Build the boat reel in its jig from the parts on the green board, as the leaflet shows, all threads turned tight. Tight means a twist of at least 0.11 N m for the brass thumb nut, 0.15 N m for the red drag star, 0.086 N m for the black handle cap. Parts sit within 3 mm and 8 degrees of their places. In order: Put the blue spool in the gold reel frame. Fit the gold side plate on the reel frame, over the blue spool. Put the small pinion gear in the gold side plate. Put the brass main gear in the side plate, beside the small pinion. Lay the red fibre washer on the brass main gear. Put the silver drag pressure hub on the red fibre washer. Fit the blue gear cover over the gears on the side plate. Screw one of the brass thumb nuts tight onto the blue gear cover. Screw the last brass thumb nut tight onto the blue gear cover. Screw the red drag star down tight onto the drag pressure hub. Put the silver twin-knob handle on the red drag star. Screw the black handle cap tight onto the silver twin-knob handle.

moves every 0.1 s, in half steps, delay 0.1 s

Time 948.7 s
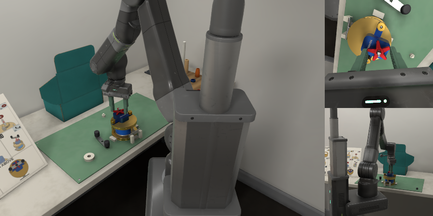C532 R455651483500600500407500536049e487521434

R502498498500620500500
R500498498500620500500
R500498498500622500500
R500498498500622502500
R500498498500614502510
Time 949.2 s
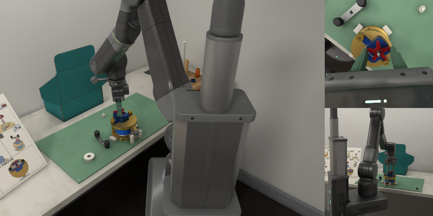C532 R456651483500600500491500600049e486521434

R500498498500580500508
R500498498500542500500
R500498498500516502500
hold
R502498498500500500500
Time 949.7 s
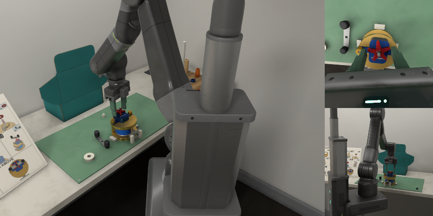C532 R455651483500600500550500586059e487521434

hold
hold
R502500500
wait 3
R502498498500452500500
R502498498500404500500
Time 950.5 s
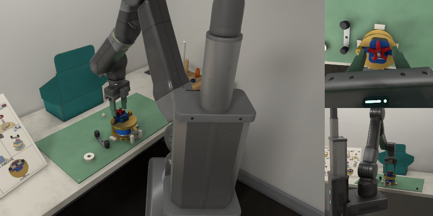C532 R455651483500600500550500586057e486521434

R502498498500384500500
R502498498500382500500
R502500500500382500500
R502500500500382500500
R502498500500382500500
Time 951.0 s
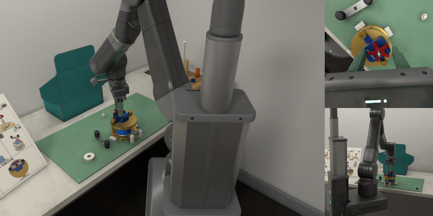C532 R455651483500600500456500590057e486521434

R502498498500382500500
R502498498500382500500
R502500498500382500500
R502500500500384500500
R502498500500384500500
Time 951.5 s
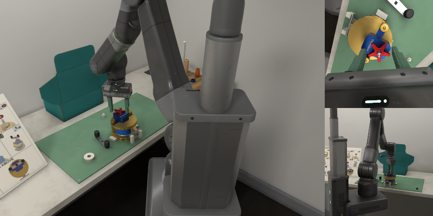C532 R456651483500600500400500503057e487521433

R500498498500382500500
R500498498500382500500
R502500498500382500500
R502500500500382500500
R502498500500382500500
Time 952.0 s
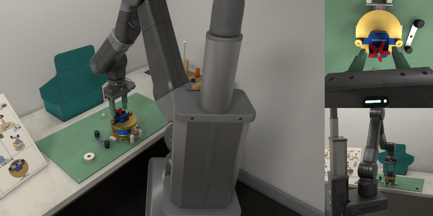C532 R455651483500600500450500413057e487521433

R502498500500382500500
R502498498500382500500
R502500498500390500500
R502500498500422500500
R502498498500458500481
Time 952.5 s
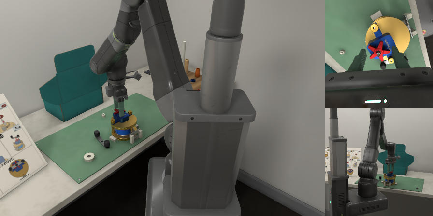C532 R455651483500600500552500415057e487521434

R502498498500484500500
hold
hold
R502500500500508500500
R502500500500546500500
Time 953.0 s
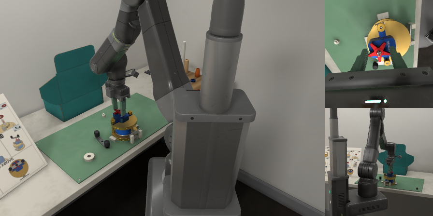C532 R455651483500600500567500426049e487521434

R502500500500590500500
R502500498500612500500
R502500498500614500500
R502500498500614500500
R502500498500616500500
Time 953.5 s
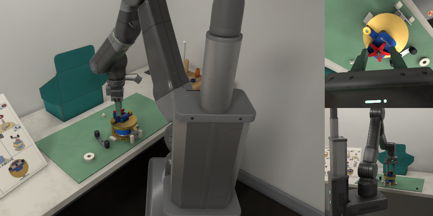C532 R455651483500600500499500400049e487521434

R502500498500616500500
R502500498500616500500
R502500498500616500500
R502500498500616500500
R502500498500614500500
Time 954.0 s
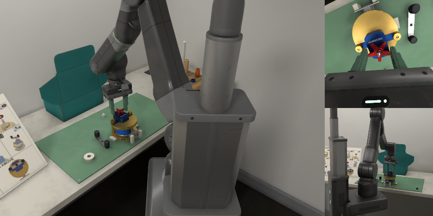C532 R455651483500600500412500453049e487521434

R502500498500614500500
R502500498500616500500
R502500498500616500500
R502500498500616500500
R502500498500616500500
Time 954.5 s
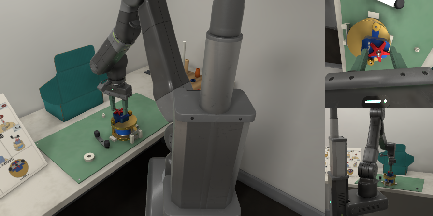C532 R456651483500600500416500554049e487521434

R500500498500616500500
R500500498500614500500
R500500498500614502500
R500500498500610502500
R500500498500578500500
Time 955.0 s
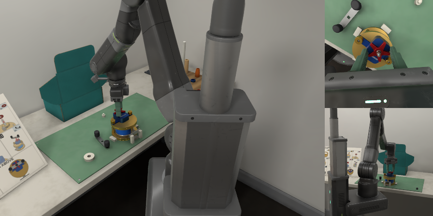C532 R456651483500600500505500600049e486521434

R502500498500542500500
hold
R502500498500506500500
hold
hold
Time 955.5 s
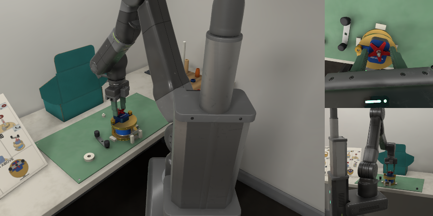C532 R456651483500600500542500591049e486521434

R500500498500502500510
R500500498500502500508
hold
hold
R502498500
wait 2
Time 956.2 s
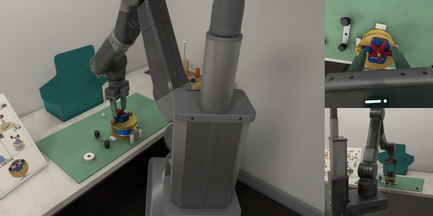C532 R456652483500600500542500591057e486521434

hold
R500482498
R500466496500496502500
R498456484500484502500
R494460469500468500481
R486476450500448500500
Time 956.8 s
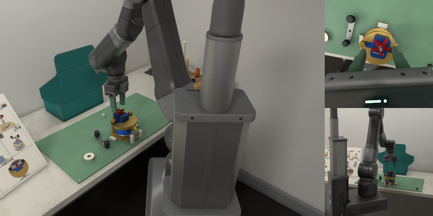C532 R455645481499600500535500594057e490518430

R481498437500432500500
R478518431500424500500
R478532431500422500500
R478548431500422500500
R480558433500426500500
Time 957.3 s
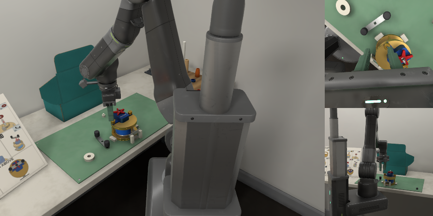C532 R449648464500600500471500596038e490517422

R484564446500440500500
R488564462498458502500
R494550479498478502500
R499530492500492502500
R502512498
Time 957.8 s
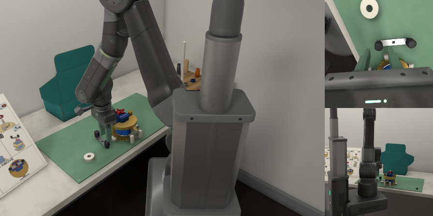C532 R446663453500600500435500576038e476522422

R502504500
hold
hold
R502508500
R502520500
R502532500500502498500
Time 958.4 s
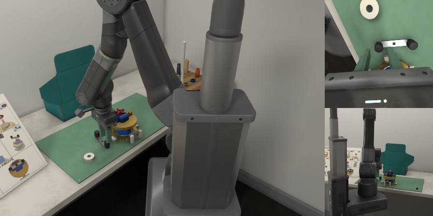C532 R446665453499600500435499576038e474523423

R502536500
R502530500
R504520500
R502508500500500502500
hold
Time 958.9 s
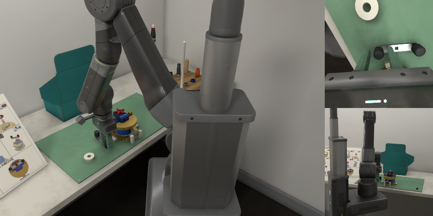C532 R446673454500600500436500577038e467528426

hold
R502498500500500500472
hold
hold
hold
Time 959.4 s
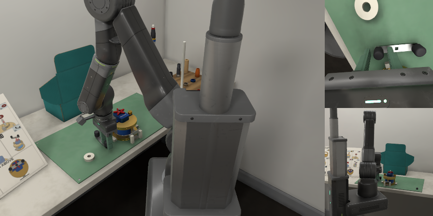C532 R446673454500600500436500577026e467528427

hold
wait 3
R502480500
R504458502500496500500
R508430513500480500500
R515412528500462500500
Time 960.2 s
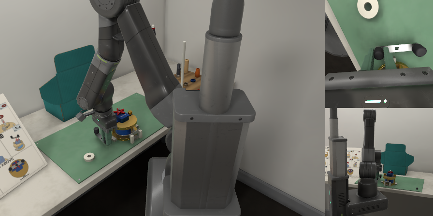C532 R446667454500600500434500575021e471526425

R523412545500442500500
R529422558500426500500
R531436562500418500500
R533448562502416500500
R533458562502414498500
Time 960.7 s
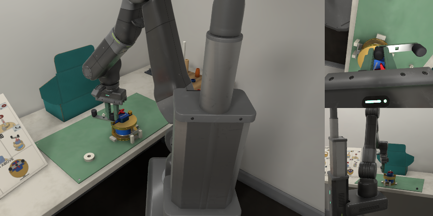C532 R453647468499600499403499523021e490517423

R533464562500414498500
R531470564500416498500
R531478564502416500500
R529488558502420500500
R528498552500430500500
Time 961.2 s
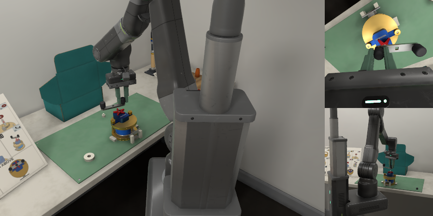C532 R461639485500600500414500449021e496516427

R518510532500454500500
R508520515500478500500
R504514502502492500500
hold
hold
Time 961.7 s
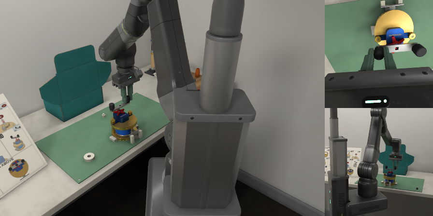C532 R464642491500600500433500426021e494518433

hold
R500500498
R496500500
R492502499498498500500
R494506499
R498510500500500500500
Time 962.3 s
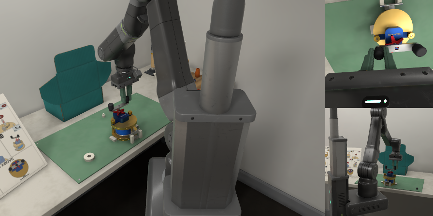C532 R462642491500600500433500425021e494518433

R502510498
R502510498
R502510500
R502510500
R502508498
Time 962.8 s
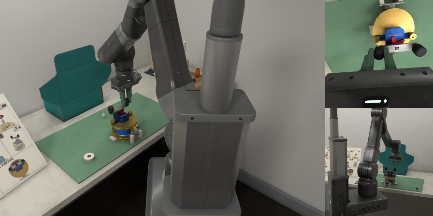C532 R462645491500600500433500426021e492519435

hold
hold
R502500498
hold
R502500498500500500510
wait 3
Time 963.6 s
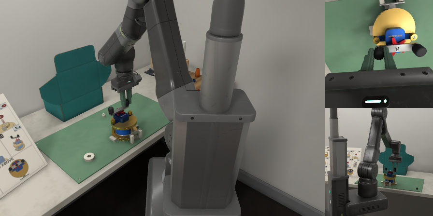C532 R462646491500600500433500426021e491520435

hold
hold
R500496500
R500480500
R502464500
R510456503500498500500
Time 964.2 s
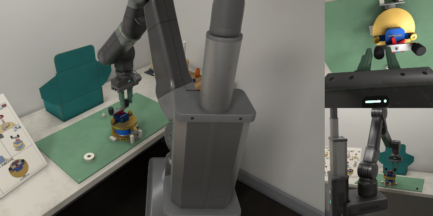C532 R462645491500600500433500426031e492519435

R521458509500496500503
R544478521500494500500
R564500534500490500500
R579522544500488500500
R583534546500486500500
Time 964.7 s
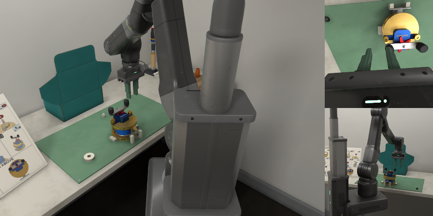C532 R469638494500600500436500423031e498517433

R583542544500486500500
R581546544500486500500
R582548542502486498500
R580552542502486498500
R578556540500488500500
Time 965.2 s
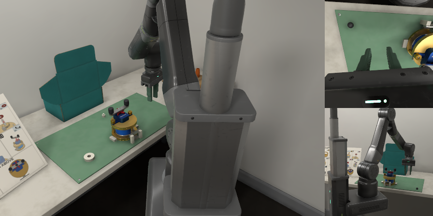C532 R492649508499600500447499415034e502522447

R574558539500488500500
R564558536502490498500
R553556529502492498500
R532544516
R513530506500498500500
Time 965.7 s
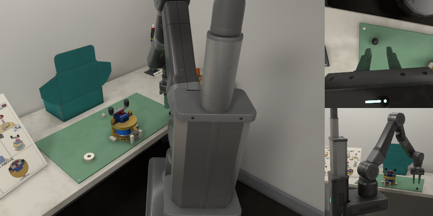C532 R510665518500600500456500410034e507531464

R502514498
hold
R500498498
hold
hold
R500504498
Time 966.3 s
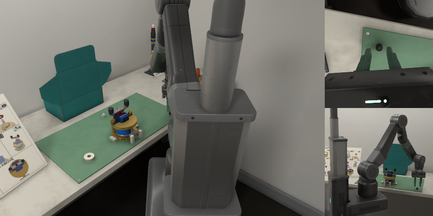C532 R512669519500600500457500410034e507533468

R498512498
R498522498
R500524498
R500520498502500500500
R500512498
